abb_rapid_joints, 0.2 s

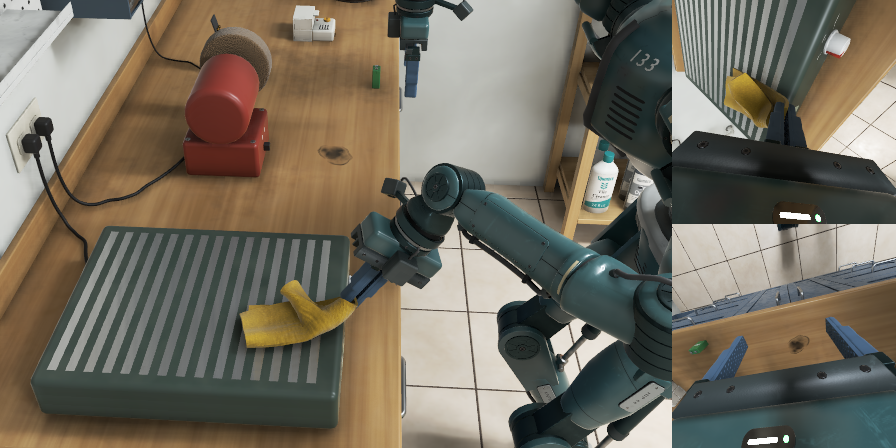R joints 101 51 -89 109 -80 97 -122, 429 -217 171, 0 0 -100, 0 100 0, 110. L joints 82 67 -86 119 -126 72 -25, 509 300 103, 58 8 -81, -81 -12 -58, 3. Torso joints 383. Camera 487 1044 818, 5 -78 -62, -100 -6 0
T_ROB_R: MoveAbsJ [101.3,51.4,-89.0,108.8,-80.1,97.0,-121.9], vmax, fine, tool0;
T_ROB_R: g_MoveTo 110.0;
T_ROB_L: MoveAbsJ [81.9,67.0,-85.7,118.9,-126.1,71.9,-24.5], vmax, fine, tool0;
T_ROB_L: g_MoveTo 3.2;
Set_torso [382.9];

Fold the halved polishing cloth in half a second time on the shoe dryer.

T_ROB_L: MoveAbsJ [81.9,66.9,-85.6,118.6,-126.0,71.8,-24.7], vmax, fine, tool0;
T_ROB_L: g_MoveTo 24.2;
